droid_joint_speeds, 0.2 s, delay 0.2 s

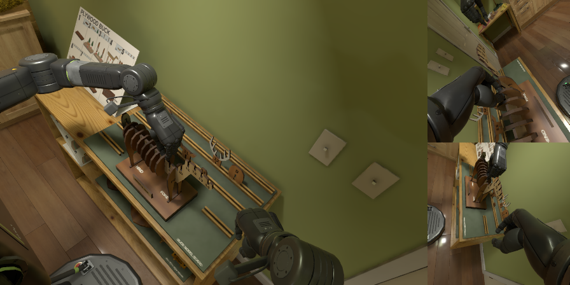R joints 83 85 -65 110 113 -74 -30, 376 -350 1156, 0 0 -100, 57 82 0, 6, tips 15 32 124, 15 62 126, 7 44 74, -10 40 66, -22 39 59. L joints 77 25 -69 94 94 -69 -23, 436 -30 1087, -1 -5 -100, -4 100 -5, 0, tips 15 -39 125, 16 -57 126, 6 -45 64, -10 -42 58, -22 -41 52. Torso joints 378. Base. Camera 145 -382 1703, 54 36 -76, 68 -72 14

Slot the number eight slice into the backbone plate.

[0.00, 0.00, 0.00, 0.00, 0.00, 0.00, 0.00, 0.94, 0.000, 0.000, 0.000, 0.000, 0.000, 0.000, 0.000, 0.000, 0.000, 0.000, 0.000, 0.000, 0.000, 0.000, 0.000, 0.00, 0.00, 0.00, 0.00, 0.00, 0.00, 0.00, 0.94, 0.000, 0.017, -0.001, -0.005, -0.016, 0.000, 0.000, 0.007, 0.020, 0.001, 0.001, 0.016, -0.002, 0.000, 0.015, 0.000, 0.000, 0.000, 0.00]
